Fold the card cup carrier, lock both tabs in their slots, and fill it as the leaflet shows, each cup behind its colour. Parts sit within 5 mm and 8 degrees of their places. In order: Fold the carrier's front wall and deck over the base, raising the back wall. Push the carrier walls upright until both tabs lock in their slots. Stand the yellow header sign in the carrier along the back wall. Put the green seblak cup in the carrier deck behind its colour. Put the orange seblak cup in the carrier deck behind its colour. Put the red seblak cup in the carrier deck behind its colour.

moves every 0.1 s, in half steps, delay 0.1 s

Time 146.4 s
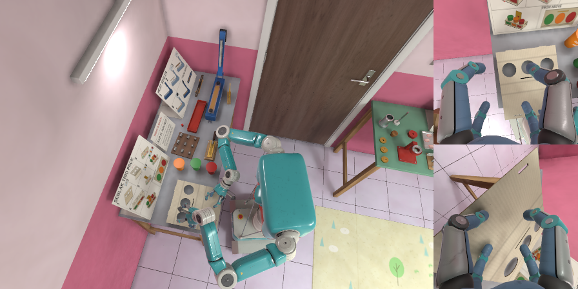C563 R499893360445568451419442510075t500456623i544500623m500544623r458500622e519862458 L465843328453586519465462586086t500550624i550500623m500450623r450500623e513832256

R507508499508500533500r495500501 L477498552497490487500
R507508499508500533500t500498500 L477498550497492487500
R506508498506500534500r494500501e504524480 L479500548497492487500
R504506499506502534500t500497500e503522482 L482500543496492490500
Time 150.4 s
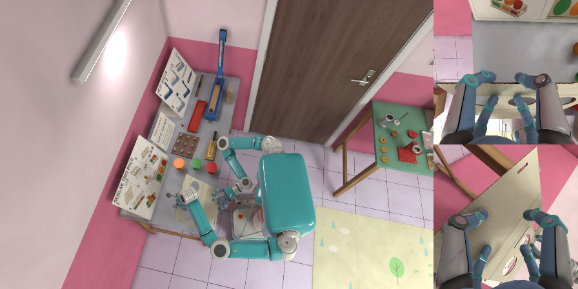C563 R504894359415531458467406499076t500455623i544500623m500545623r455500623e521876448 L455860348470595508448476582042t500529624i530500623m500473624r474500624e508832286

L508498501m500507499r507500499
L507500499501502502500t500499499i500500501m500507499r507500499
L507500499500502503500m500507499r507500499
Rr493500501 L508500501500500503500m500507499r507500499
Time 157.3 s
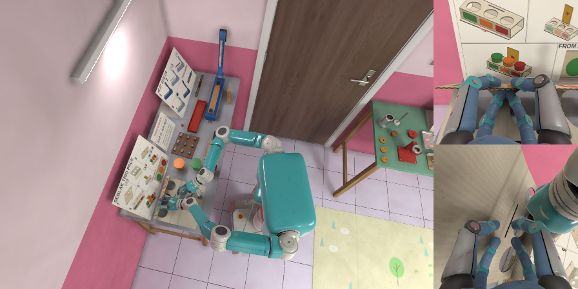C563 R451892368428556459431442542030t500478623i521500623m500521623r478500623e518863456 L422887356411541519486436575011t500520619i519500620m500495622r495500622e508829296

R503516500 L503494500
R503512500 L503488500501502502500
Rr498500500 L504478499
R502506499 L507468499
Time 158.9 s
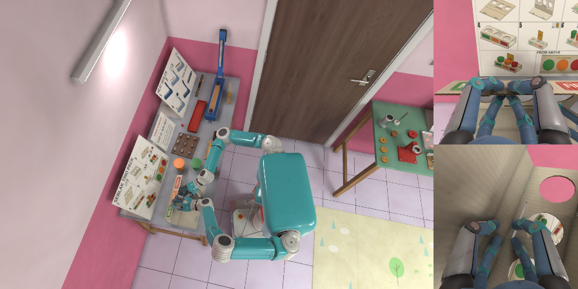C563 R451895368428556460431441542030t500478623i521500623m500521623r482500622e519864456 L443871351410538520489434575005t500514617i513500617m500495622r495500622e510810283

R501504502r486500504 L442520516499500496500
R506496500r486500504 L439520516499500496500
R513490499r487500503 L454516511
R520482498 L474506504500500500500i487500492
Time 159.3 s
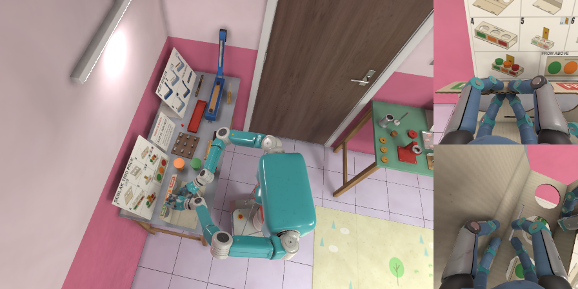C563 R451894368428556459431441542030t500478623i521500623m500521623r477500624e519864456 L432875354411541520488435575006t500514617i514500618m500495622r495500622e509816288

R533482492500502500500 Le501500507
R547488480500506500500r502500499
R558496473500510500500r509500498e500522476
R567496467498514501500r510500498e499526466
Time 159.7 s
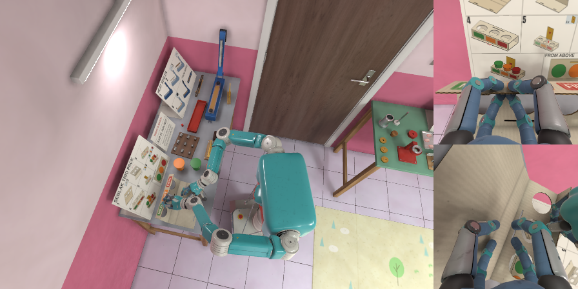C563 R458892366427556461431441543030t500478623i521500623m500521623r468500626e519866455 L429876355411541520488435575006t500514617i513500618m500495622r495500622e509817290

R563496469498514501500r508500498
R550498475500510500500
R531498484500506500500
hold
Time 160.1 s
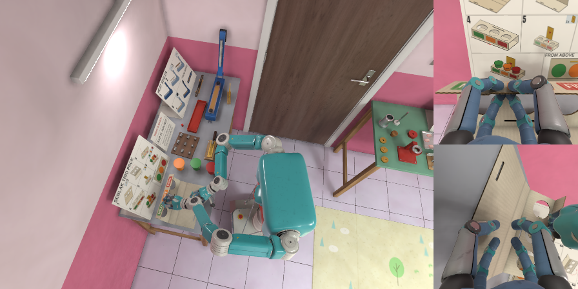C563 R470892359424556467436441549030t500478623i521500623m500521623r477500623e520871448 L429876354411541520487435575006t500514617i513500618m500495622r495500622e509817291

R504498499
hold
hold
R492502499
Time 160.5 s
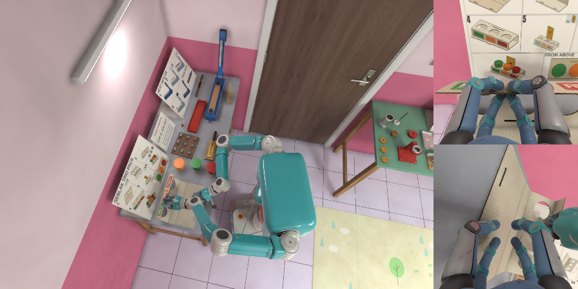C563 R472892358423556468436441550030t500478623i521500623m500521623r478500623e520872447 L429876354411541520487435575006t500514617i513500618m500495622r495500622e509817291

R486508502500502500500
R490514501
R497514500
R501510502 L507486499
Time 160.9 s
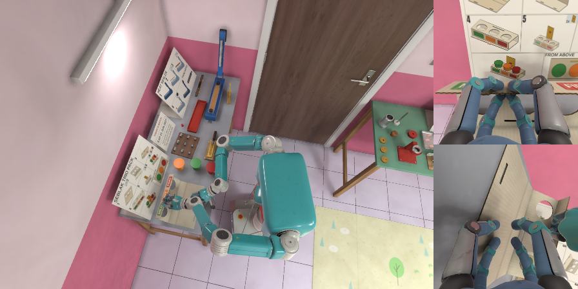C563 R470895359423556469437442551030t500478623i521500623m500521623r478500623e520873446 L429876354411541520487435575006t500514617i513500618m500495622r495500622e509817291

R503506500 L516474497501500504500
L530460495
R502506499r497500501 L540454491501500504500
R502508499 L546460492502500506500
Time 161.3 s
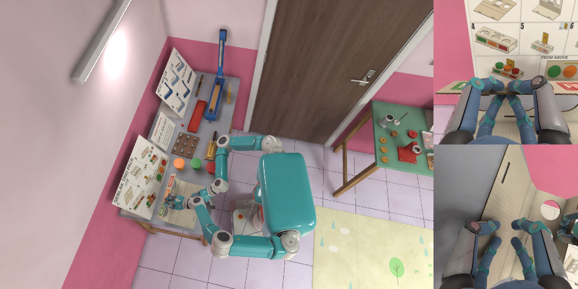C563 R470895359423556469437441551029t500479623i521500623m500521623r481500622e520873446 L433871353410539520488435575005t500514617i513500617m500495622r495500622e509814288

Rr495500502 L550472490
L556482488500500503500e508474479
Rr494500502 L563484487e510472481
Rr493500502 L564490488500500503500e508478482
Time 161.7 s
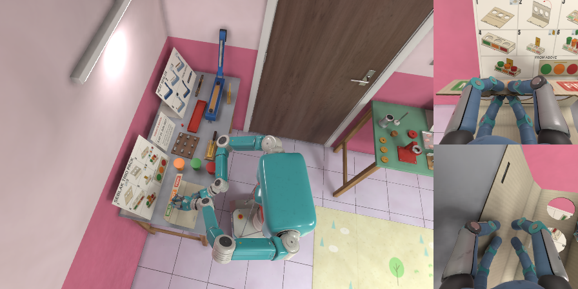C563 R470895359423556469437441550029t500479623i521500623m500521623r482500622e520873446 L445865351409537521490434575005t500513616i512500617m500495622r495500622e511807282

R500514500t500498501 L566494487e507482483
Rr492500503 L566502487501500502500e504492486
Rr491500503 L566508487t500499499e502498490
Rr490500503 L564518488t500499500e499506496
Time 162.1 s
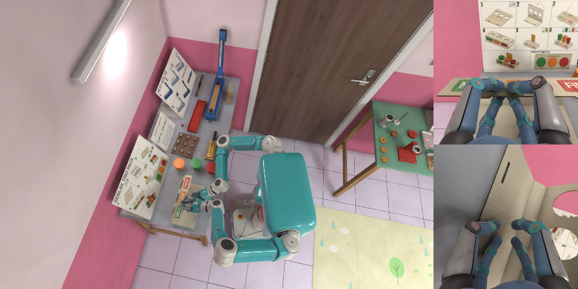C563 R470895359423556469437441550029t500479623i521500623m500521623r482500622e520873446 L459865347409535521492434574004t500512616i513500617m500495622r495500622e513804279

Rr490500503 L560520490501500502500e496510498
Rt500497501r489500503 L546518492
L533514495
Rr489500503 L520508498
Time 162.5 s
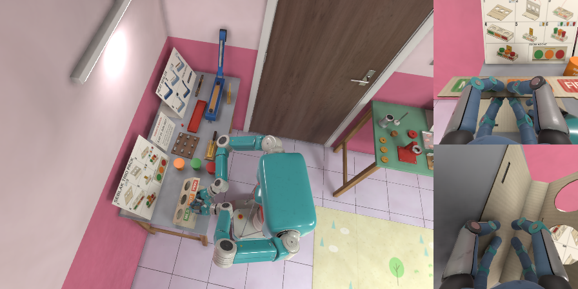C563 R470895359423556469437441550029t500479623i521500623m500521623r481500623e520873446 L469869345408534521492433574004t500512616i513500617m500495622r495500622e512805278

Rr488500503
hold
Rt500497501
Rt500493501i504500500m500504500r484500502 L500498503
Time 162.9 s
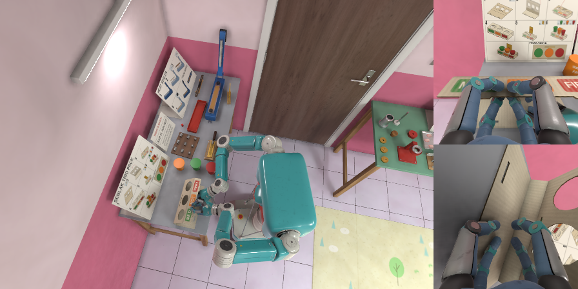C563 R470895359423556469437441551029t500479623i521500623m500521623r480500623e520873446 L471869345408534521492433574004t500512616i513500617m500495622r495500622e512806278

Rt500483501i513500500m500513500r473500501 L483492507500500497500
Rt500471500i520500500m500520500r462500498 L465486509499500496500
R500508503t500461497i526500500m500526500r452500494 L463486509499500496500i488500492
R504508505t500452494i528500500m500528500r443500489 L470488508499500496500e504488505
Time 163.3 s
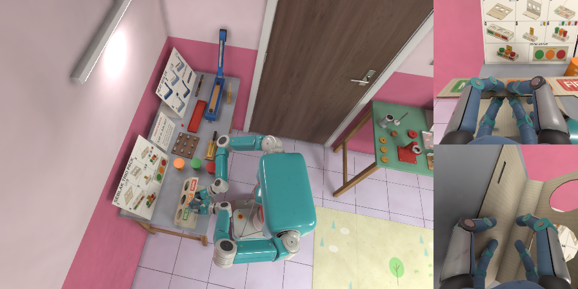C563 R469894358422555469438441551052t500469622i534500624m500534624r469500623e520873446 L466868346409535520491434575004t500512616i512500617m500495622r495500622e512805278

R511506506t500450491i525500499m500525499r441500484e498496507 L481492506
R519504513503498495500t500455490m500516499r446500483
R538508522503488495500t500462489r454500482
R555512535503478495500t500477493i503500500r461500483
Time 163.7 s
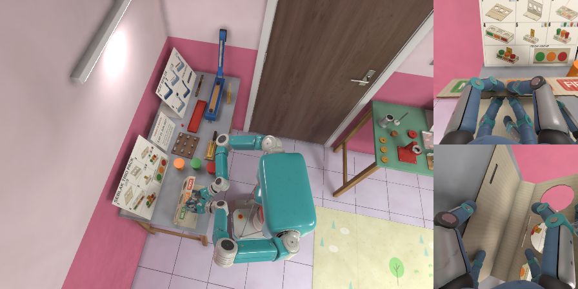C563 R471890359423554467437441550116t500431619i561500623m500561623r436500620e519871447 L463867347409537520490434575004t500512616i512500617m500495622r495500622e513803278

R564514542503470495500t500487496r469500485 L499500498
R567514542505464493500t500495499m500501500r474500487
R563510538503462492500t500501501r480500489e530462583
R556500530502462493500t500505502r484500491e525452571
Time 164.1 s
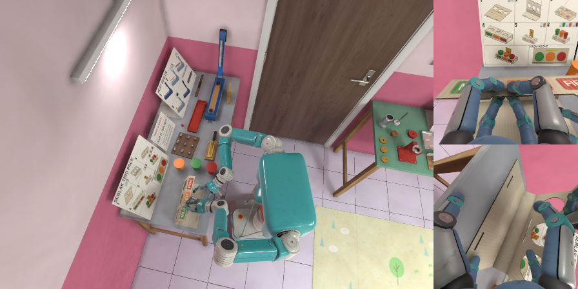C563 R484888366434556451426441532126t500419616i563500623m500562623r423500618e524867462 L463866347409537521491434575004t500512616i512500617m500495622r495500622e513803279

R550482520501464489500t500514506r487500494e516438558 L500502494
R542460514502466485500t500516506r492500497 L505504493i488499493
R529442506503470482500t500513504r512500506 L513512494i488499493
R520434504503476479500r524500510 L520520493i488499493
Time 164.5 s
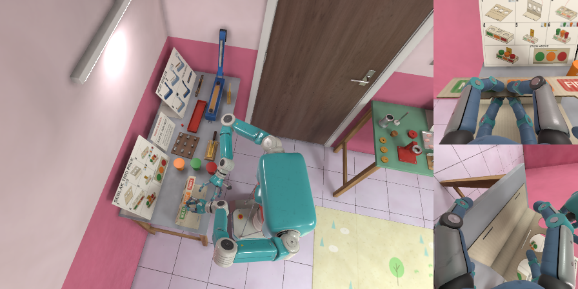C563 R494883369454562437416447510117t500432622i562500623m500563623r411500613e526853474 L463867347409536520490434575004t500512616i513500617m500495622r495500622e513803278

R504430502501488477500r524500509 L523524493t500499499
R487428501502500475500 L526528493
R467428499502508472500 L524532494
R453428498502510469500r504500501 L522534494i488500494
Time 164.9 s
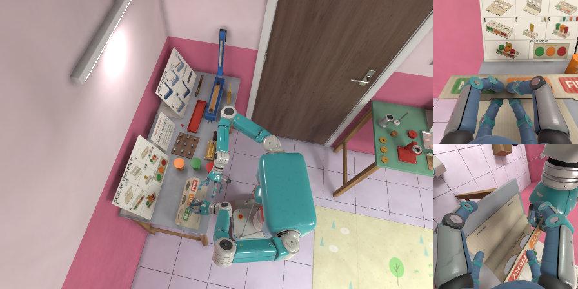C563 R493868369469569435407462504112t500437623i562500623m500563623r435500622e524835476 L468871346409536520491435575003t500511616i513500616m500495622r495500622e512806279

R446440497500510470500 L517536495
R439456495499512474500 L516538497e494518511
R431482489500510482500 L516540497e498502534
R425508481501508489500 L511538498e500488543
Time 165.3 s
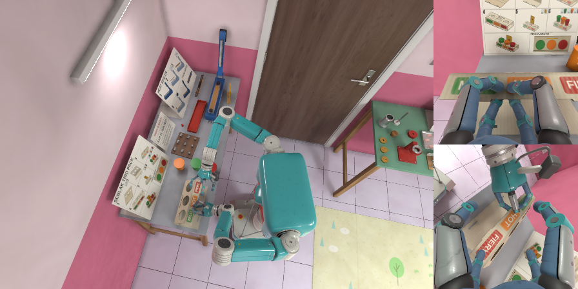C563 R481856369479574437402482512112t500437623i562500623m500563623r437500623e520828470 L472878345409536520491434575003t500512615i513500615m500495622r495500622e510811280

R417528472501508492500 L509532498e502488541
R413540465500508494500 L506526498e502494536
R412546460500506497500 L504518499e501496523
R412548460500506497500 L502510499e501500510
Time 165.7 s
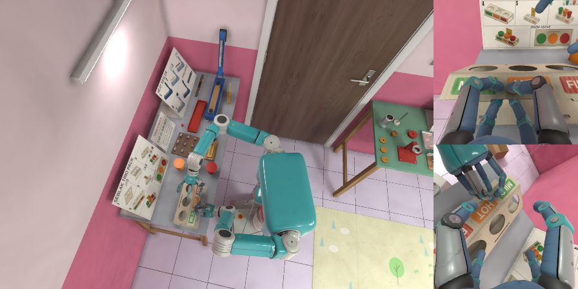C563 R462863362480576438402488517112t500437623i562500623m500563623r437500623e513831458 L474884344409536520491434575003t500512615i513500615m500495622r495500622e511808289

R415546461500506497500 L500506500e500500503
R419546459500506497500
R433542466
R449532476500504500500
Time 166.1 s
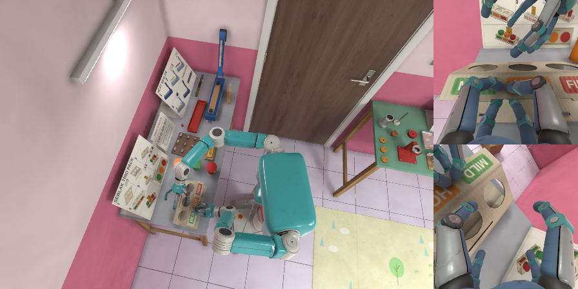C563 R444874353481576438402491520112t500437623i562500623m500563623r437500623e507837440 L474884344409536520490435575003t500512615i513500615m500495622r495500622e511808291

R472514487
hold
hold
R501498502500500500500
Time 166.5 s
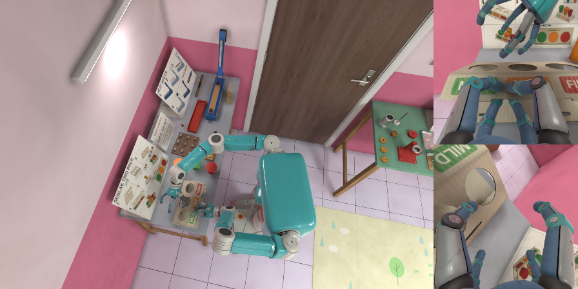C563 R439877351480576439403491521112t500437623i562500623m500563623r437500623e505840430 L474884344409536520490435575003t500512615i513500615m500495622r495500622e511808291

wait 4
R500496500
R497496500
hold
hold
